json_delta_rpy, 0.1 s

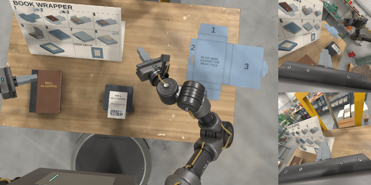R 587 -154 240, 73 51 -45, 42 -86 -28, 0. L 456 239 222, 32 -86 -39, -80 -47 37, 0. Base. Camera 347 -171 1270, 8 1 -100, 8 -100 0

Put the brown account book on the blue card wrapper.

{"right": {"position": {"x": -8.0, "y": 20.9, "z": -9.1}, "rotation": {"roll": 0.2, "pitch": 1.5, "yaw": 0.5}}, "left": {"position": {"x": -2.1, "y": 9.0, "z": -5.4}, "rotation": {"roll": 0.5, "pitch": 2.5, "yaw": 1.8}}}
